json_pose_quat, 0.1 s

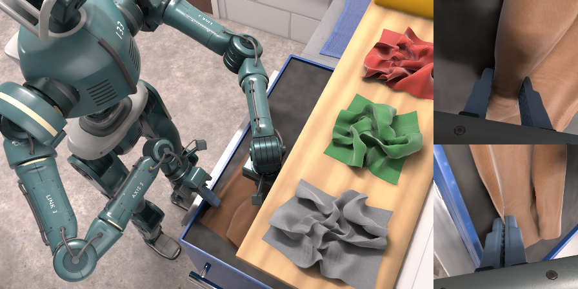R 421 -103 410, 64 -1 -77, 77 0 64, 2. L 528 -10 405, 0 0 -100, -100 1 0, 30. Base. Camera 736 -403 1417, -34 39 -86, 86 49 -12
{"right": {"position": [0.421, -0.103, 0.410], "rotation": [0.247, 0.665, 0.664, 0.237], "gripper": 0.002}, "left": {"position": [0.528, -0.010, 0.405], "rotation": [0.001, -0.705, 0.709, 0.002], "gripper": 0.030}, "base": [0.000, 0.000, 0.000]}

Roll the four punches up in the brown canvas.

{"right": {"position": [0.421, -0.103, 0.411], "gripper": 0.015}, "left": {"position": [0.528, -0.009, 0.405], "rotation": [0.002, -0.706, 0.709, 0.002], "gripper": 0.028}}
